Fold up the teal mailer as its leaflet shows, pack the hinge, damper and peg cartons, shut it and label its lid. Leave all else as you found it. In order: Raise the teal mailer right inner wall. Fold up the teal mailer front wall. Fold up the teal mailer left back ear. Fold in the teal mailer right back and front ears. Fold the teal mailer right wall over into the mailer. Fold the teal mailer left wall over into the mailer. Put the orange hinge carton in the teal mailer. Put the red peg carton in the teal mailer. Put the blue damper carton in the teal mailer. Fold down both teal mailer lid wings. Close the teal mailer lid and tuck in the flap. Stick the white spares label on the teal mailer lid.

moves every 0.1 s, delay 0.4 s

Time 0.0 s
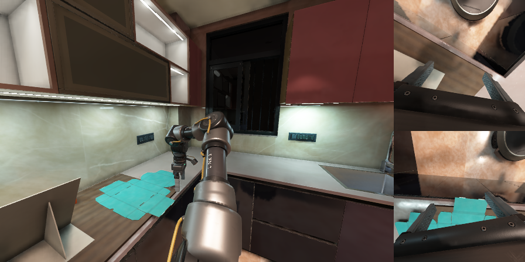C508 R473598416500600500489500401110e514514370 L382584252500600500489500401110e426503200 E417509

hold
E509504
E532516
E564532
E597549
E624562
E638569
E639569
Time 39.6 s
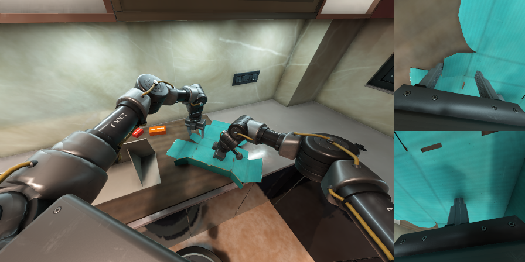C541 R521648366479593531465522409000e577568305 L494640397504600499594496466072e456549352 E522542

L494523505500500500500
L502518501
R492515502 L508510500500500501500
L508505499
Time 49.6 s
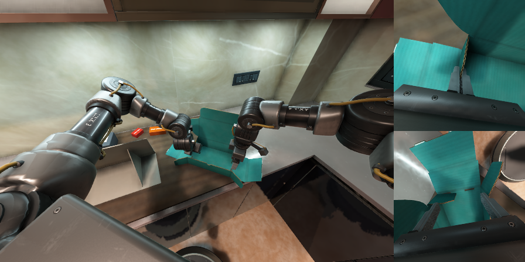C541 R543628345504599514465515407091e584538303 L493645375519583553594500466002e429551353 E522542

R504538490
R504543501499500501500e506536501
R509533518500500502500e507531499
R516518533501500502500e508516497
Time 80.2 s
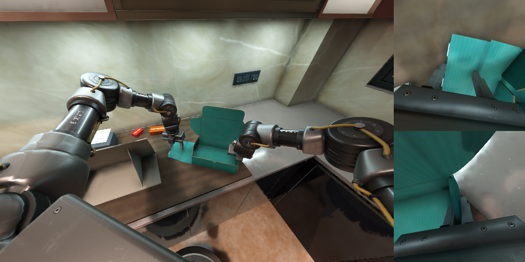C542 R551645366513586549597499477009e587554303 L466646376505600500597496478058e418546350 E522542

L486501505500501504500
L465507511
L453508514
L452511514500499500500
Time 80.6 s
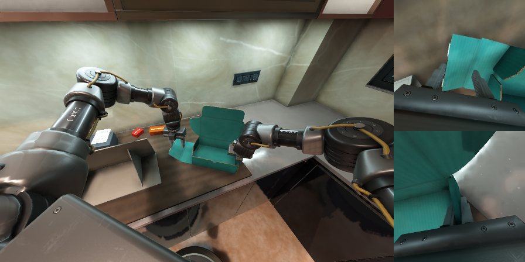C542 R551645366513586549597499477009e587554303 L468639376504600500597496478058e419542350 E522542

L459513512
L480514507e490503497
L496514503e499504500
L506514500
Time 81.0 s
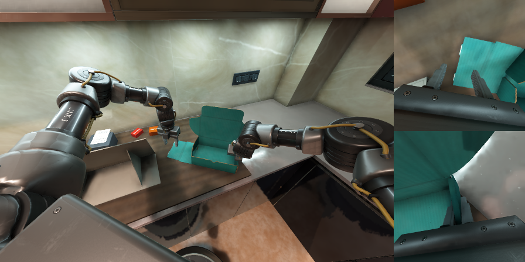C542 R550645366512586549597500477009e586554303 L456640378501600500597499477056e412543348 E522542

L507514500
L508510500
L509505499
L511502499
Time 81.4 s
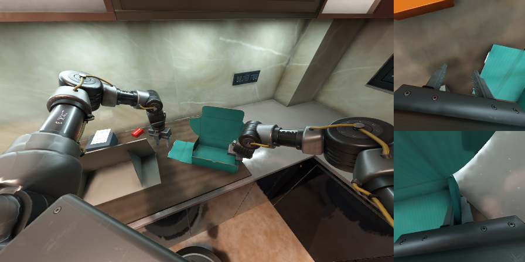C542 R551645366512586549597499477009e587554303 L445646381500600500598500478056e406545346 E522542

L511501499
L509498499
L510493499
L512488499
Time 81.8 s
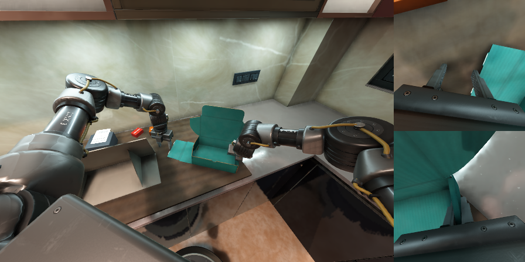C542 R551645366513586549597499477009e587554303 L448649380500600500598500478056e409547347 E522542

L514485498
L517484498
L520485497499501498500
L526489495499501496500
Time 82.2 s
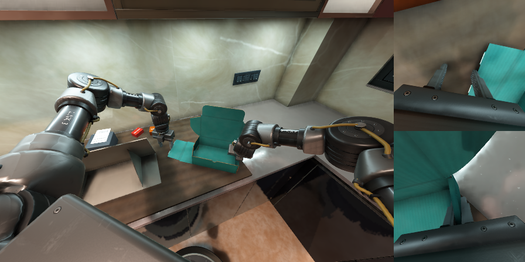C542 R551645365513586549597499477009e588554303 L450648380499600501598501478054e410546347 E522542

L530497494498500495500
L530512495498500493500
L527527495498501493500
L514525499499500495500
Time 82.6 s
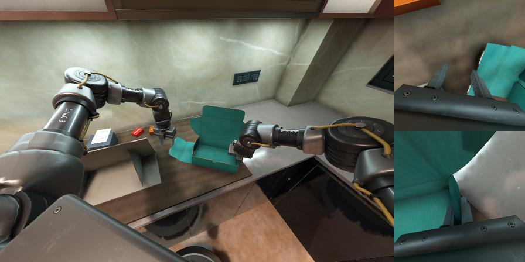C541 R551645366513586549597499477009e588554303 L453641379499600501598501478053e411542348 E522542

L508518500499500496500
hold
L504502500500500499500
R504511503 L504494501502499497500
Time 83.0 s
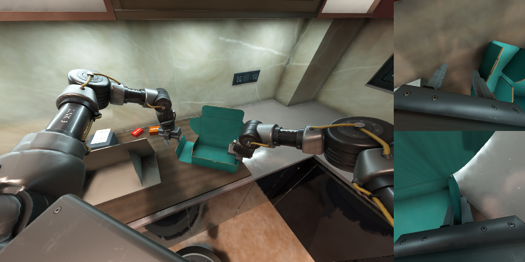C541 R550645366512586549597500477009e586554303 L462643377507600499597493477056e412545348 E522542

L505489500504499494500
L507484500505499492500e480491493
L510482499504499491500
L513482499503499491500
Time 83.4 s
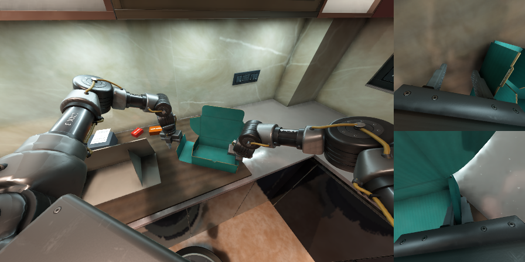C542 R551645366512586549597499477009e587554303 L464647377511599498597489477056e412548348 E522542

L515483498503499491500
L520483497503499490500
L523485496504498490500
L526488495503498490500
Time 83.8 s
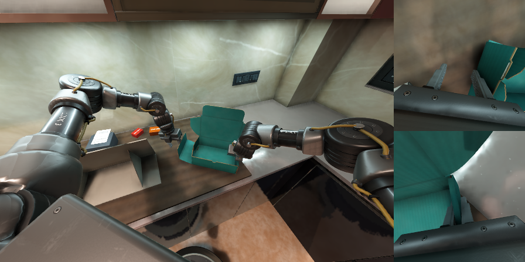C541 R551646366512586549597500477009e587555303 L466642376521598504596481478056e405547346 E522542

L528491495503498489500
L530495494503498489500
L531499495503497490500
L531501499506496493500
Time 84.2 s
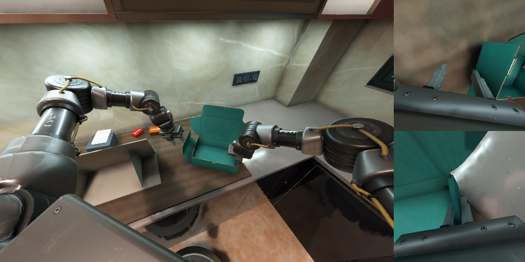C541 R551646366512586549597499477009e587555303 L474634374535593511592468479056e398547343 E522542

L530502503509496496500e516504507
L529500507510496498500
R503511503 L525502509509496500500
L516503508
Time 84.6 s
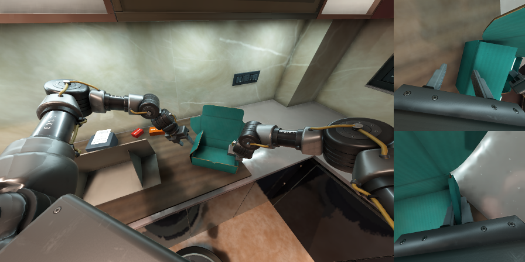C541 R551646366512586549597499477009e587555303 L486632372547586518588456480056e399551343 E522542

hold
L501503503
hold
hold
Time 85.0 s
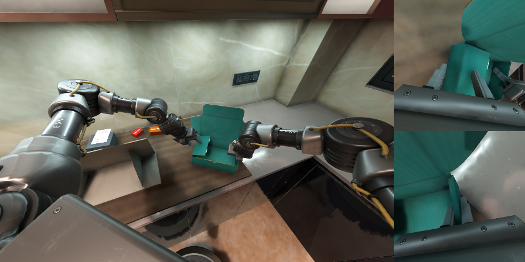C541 R551645366513586549597499477009e587554304 L495631374548582530588457479056e404550346 E522542

L502503504503499506474
L503504505506498511500
L504504505508498515500
L502505505508498516500
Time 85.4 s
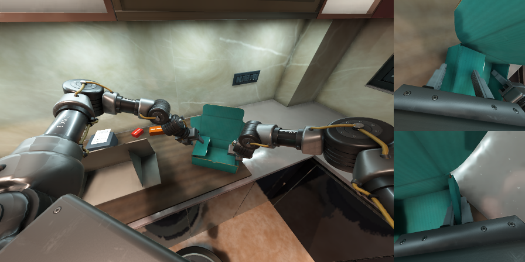C541 R551645366513586549597499477009e587554303 L497631374548582532588457479056e406550347 E522542

L501507506508499517500
L502510507508499516500
L502516507508499515500
L502520507508499512500
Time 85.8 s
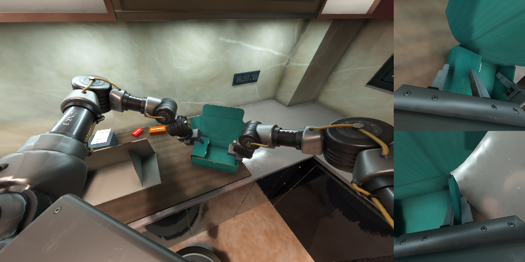C541 R551645366513586549597499477009e586554304 L497632375535585540594472478032e419546350 E522542

L501521507506500507497
L501520506503500503500
L500515505501500501500
hold
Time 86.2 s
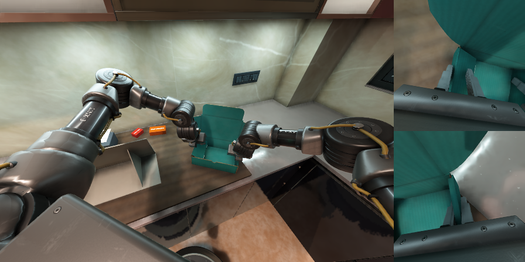C541 R551645366513586549597499477009e586554304 L498634376518586548597492478031e432545352 E522542

hold
hold
hold
hold
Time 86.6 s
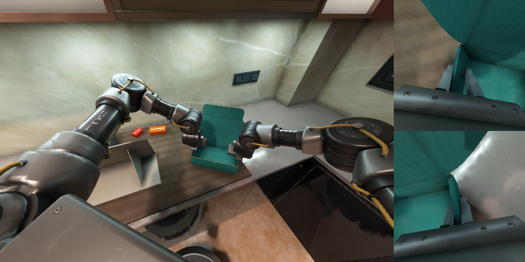C541 R551645366513586549597499477009e587554303 L498640378513584553597499478029e439549353 E522542

L498504504500500503490
L496505505501501506490e512496500
L494507506502500509490
L493508506502500511500
L495509505502499512490
L496509505502499511500
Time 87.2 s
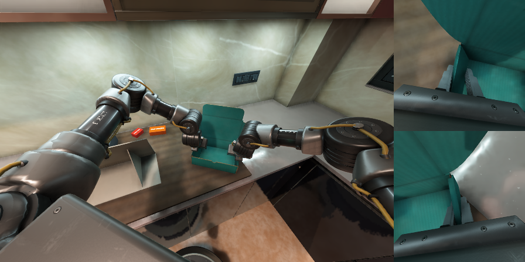C541 R551645366513586549597499477009e587554304 L498641378512584554597500477028e439549353 E522542

L498508504501499508500
L498509504501499507500
L499509504500499505494
L499511504
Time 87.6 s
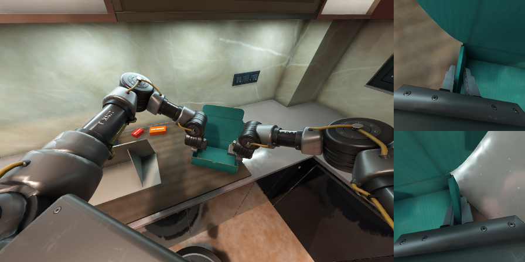C541 R551646366513586549597499477009e587555304 L496642379502583556596513476019e448548353 E522542

L500514504
L500517504
L501520503500499502500
L501521502
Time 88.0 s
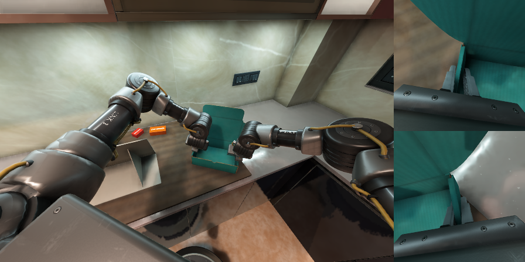C541 R551646366513586549597499477009e587555304 L495642379498583556595518477018e450548353 E522542

hold
hold
hold
L502517503
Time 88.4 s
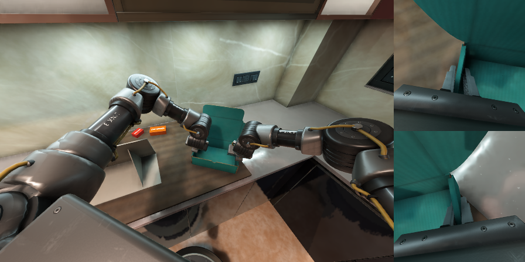C541 R551646367513586549597499477009e587555304 L495644379498582557596518477018e450549353 E522542

L502517503502500501500
hold
hold
L502514504502501500500
